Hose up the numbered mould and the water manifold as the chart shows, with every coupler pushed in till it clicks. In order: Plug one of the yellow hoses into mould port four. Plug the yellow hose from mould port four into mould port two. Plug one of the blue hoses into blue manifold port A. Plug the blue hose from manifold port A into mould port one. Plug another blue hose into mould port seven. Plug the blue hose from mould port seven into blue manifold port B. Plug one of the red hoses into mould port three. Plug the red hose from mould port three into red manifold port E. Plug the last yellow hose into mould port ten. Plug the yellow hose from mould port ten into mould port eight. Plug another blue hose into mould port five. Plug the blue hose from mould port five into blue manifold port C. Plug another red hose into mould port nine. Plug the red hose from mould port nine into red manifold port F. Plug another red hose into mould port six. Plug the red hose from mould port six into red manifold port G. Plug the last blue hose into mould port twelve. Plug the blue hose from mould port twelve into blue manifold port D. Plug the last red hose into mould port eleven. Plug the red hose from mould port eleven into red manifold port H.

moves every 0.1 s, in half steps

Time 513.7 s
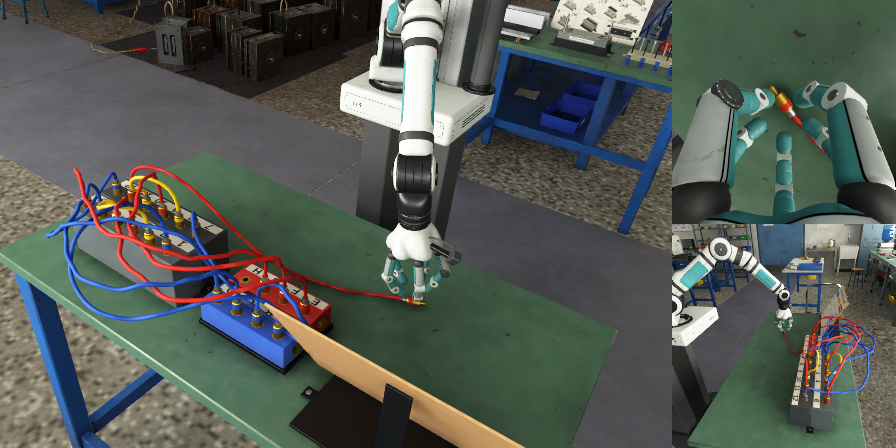C536 R551692466513599497404513525042t500471646i527491647m517523647r483523647l473491647e548563547

R497528508
R500522506
R500516503
R501512501
R501510504
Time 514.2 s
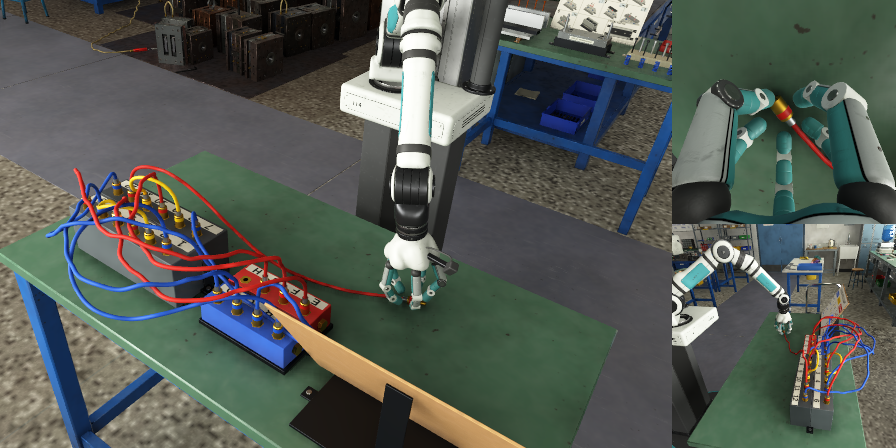C536 R551698466513599496404513525042t500471646i527491647m517523647r483523647l473491647e548565545

R503508503
R503508503
R501506501
R501506501
hold
